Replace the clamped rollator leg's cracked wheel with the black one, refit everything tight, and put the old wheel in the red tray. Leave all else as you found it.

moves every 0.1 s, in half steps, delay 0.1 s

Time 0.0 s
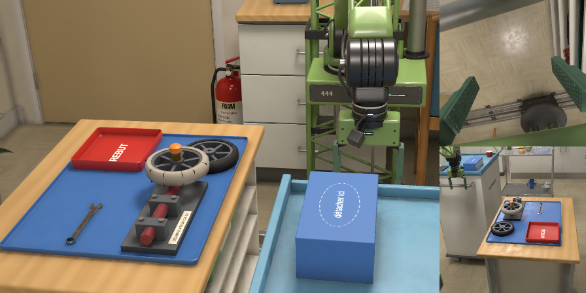C526 R561681559500600500402500521104e574564660

hold
R500494500
R500480500e500482500
R500464500e500464500
R500452500e500454500
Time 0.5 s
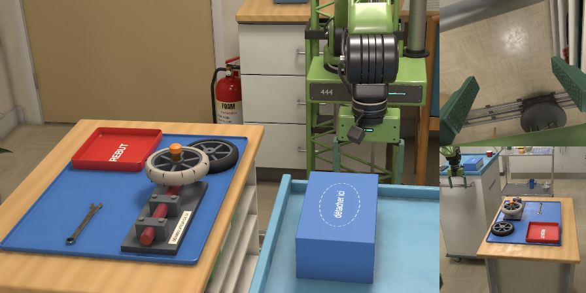C526 R561678559500600500402500521104e574563661

R500450500e500454502
R500454500e500456502
R500464500e500460498
R500482500e499472496
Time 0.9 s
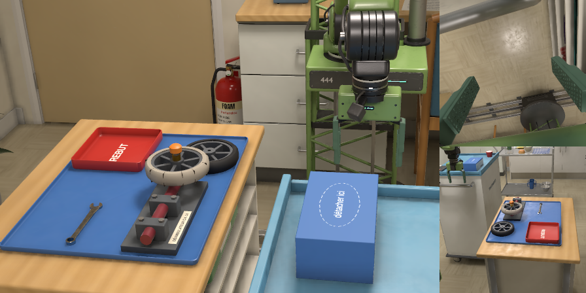C526 R561667559500600500402500521104e574552661

hold
hold
hold
hold
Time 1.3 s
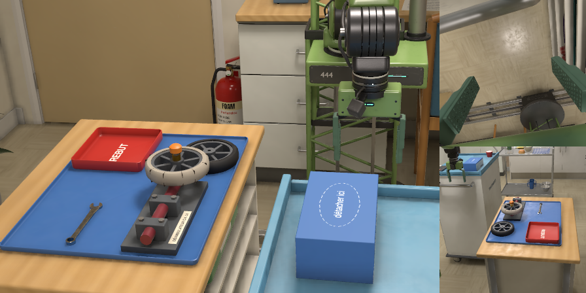C526 R561666559500600500402500521104e574549660

R500498502
R503500512
R506500525
R509500549500496500500
